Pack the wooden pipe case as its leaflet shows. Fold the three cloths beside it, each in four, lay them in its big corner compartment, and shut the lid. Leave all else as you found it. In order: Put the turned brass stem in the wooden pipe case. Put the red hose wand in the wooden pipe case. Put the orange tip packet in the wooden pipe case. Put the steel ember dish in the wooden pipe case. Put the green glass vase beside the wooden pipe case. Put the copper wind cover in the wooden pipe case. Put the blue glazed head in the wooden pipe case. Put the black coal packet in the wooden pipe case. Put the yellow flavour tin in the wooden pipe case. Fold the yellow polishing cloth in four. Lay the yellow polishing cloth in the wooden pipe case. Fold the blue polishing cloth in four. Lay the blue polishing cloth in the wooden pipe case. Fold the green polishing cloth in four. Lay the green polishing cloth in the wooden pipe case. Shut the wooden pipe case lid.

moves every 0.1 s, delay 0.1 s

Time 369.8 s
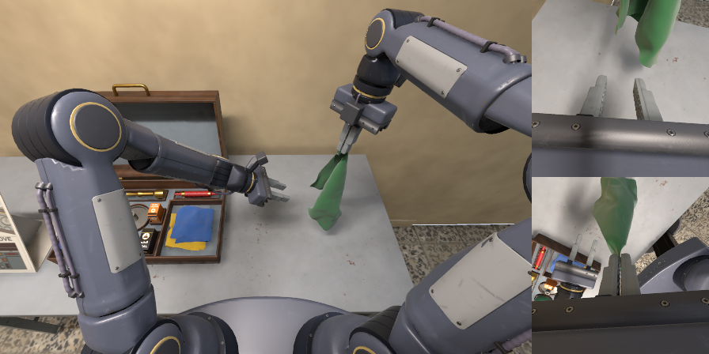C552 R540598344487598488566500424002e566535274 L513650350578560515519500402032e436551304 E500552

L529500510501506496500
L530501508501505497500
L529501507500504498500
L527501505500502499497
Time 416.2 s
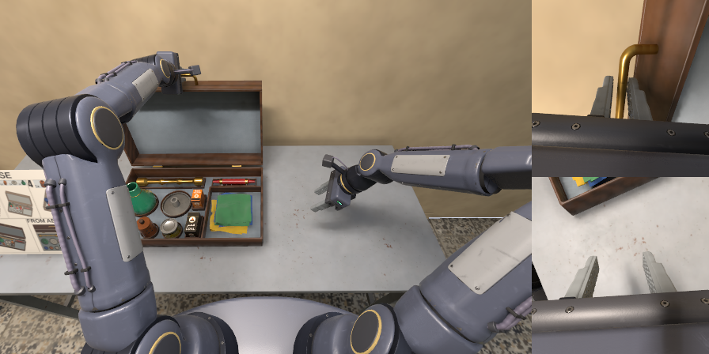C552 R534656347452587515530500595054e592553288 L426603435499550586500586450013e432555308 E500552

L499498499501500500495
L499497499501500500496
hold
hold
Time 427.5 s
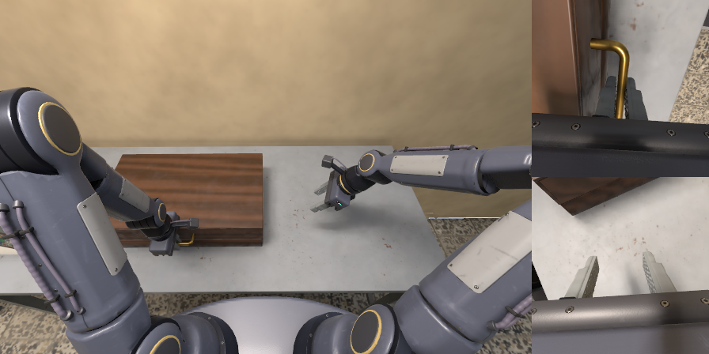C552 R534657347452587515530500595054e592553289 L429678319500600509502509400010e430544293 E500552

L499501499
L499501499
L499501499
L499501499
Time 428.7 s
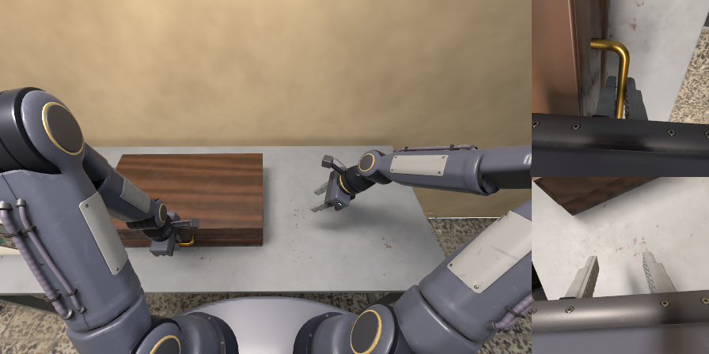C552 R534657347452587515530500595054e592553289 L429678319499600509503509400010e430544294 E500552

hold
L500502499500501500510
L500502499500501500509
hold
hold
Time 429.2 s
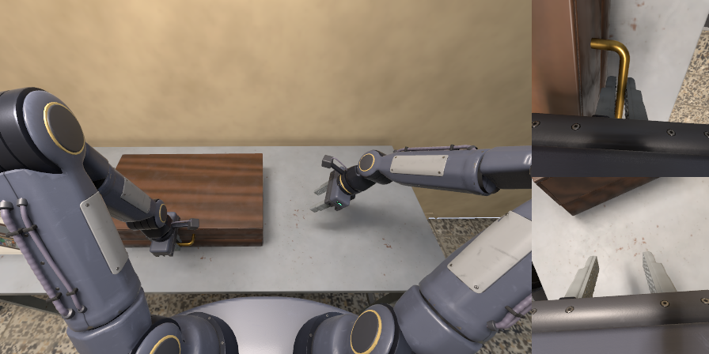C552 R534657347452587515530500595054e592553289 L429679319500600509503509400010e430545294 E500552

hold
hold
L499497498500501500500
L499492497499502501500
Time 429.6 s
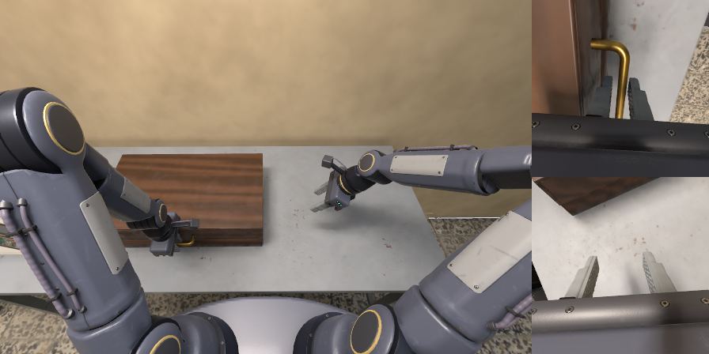C552 R534657347452587515530500595054e592553289 L429679319500600509502509400019e430544294 E500552

L499484496
L500477496500501500503
L500472496501499499500
L501469496500498500513
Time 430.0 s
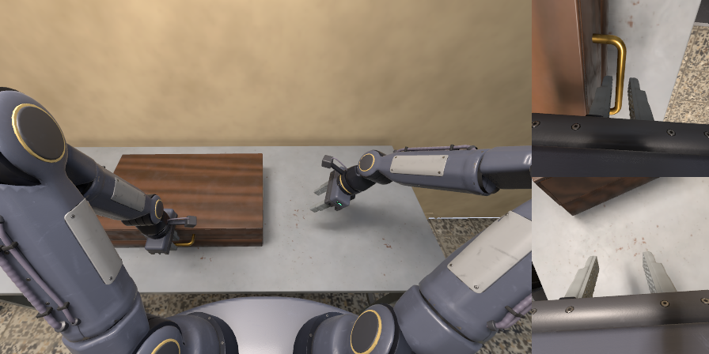C552 R534657347452587515530500595054e592553289 L428672318499600508500508400019e431540287 E500552

L503467497501494500500
L505467499501491499523
L506467500502488498500
L505467501502487498511
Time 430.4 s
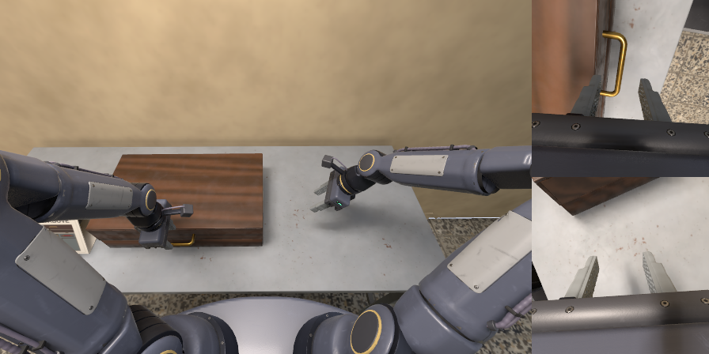C552 R534657347452587515530500595054e592553289 L430658317499600510510510401045e430534271 E500552

L505471500502488499500
L504474500501489499506
L504479500501491499500
L503482500501493499504
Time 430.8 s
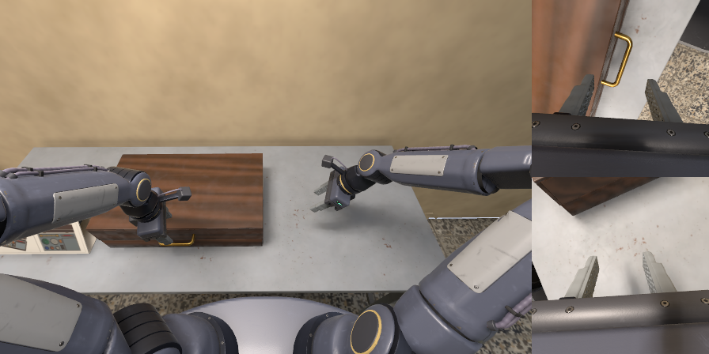C552 R534657347452587515530500595054e592553289 L432646318500599512526512404062e425533257 E500552

L503486500501495499500
L502490500501496499500
hold
L500498499
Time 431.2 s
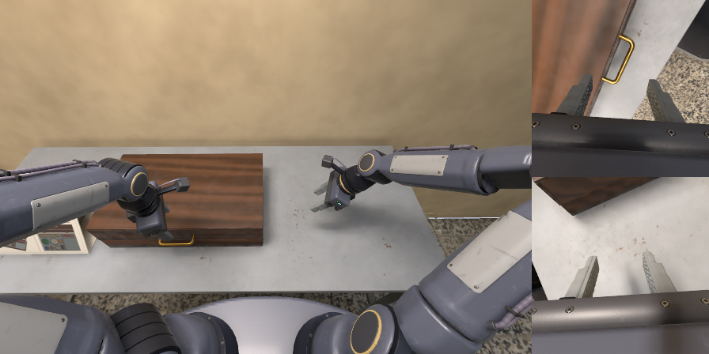C552 R534657347452587515530500595054e592553289 L433642318500599513533513407066e420534251 E500552

hold
hold
hold
hold
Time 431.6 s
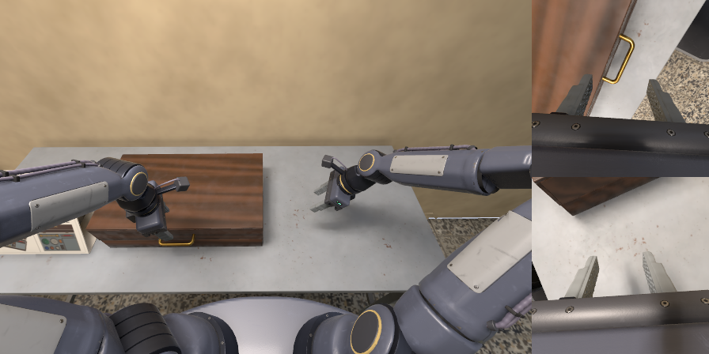C552 R534657347452587515530500595054e592553289 L433641318500599513533513407066e420534251 E500552

hold
hold
hold
hold
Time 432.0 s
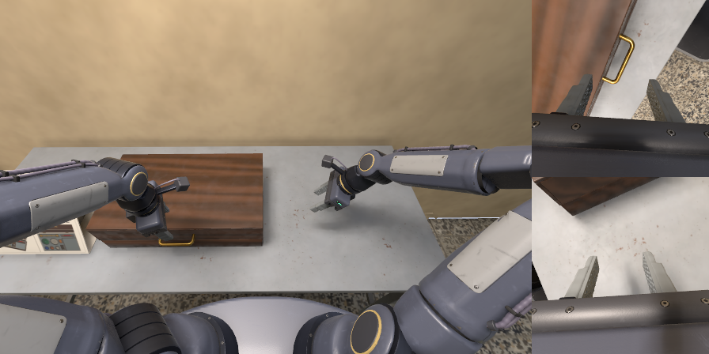C552 R534657347452587515530500595054e592553289 L433641318500599513533513407066e420534251 E500552

done
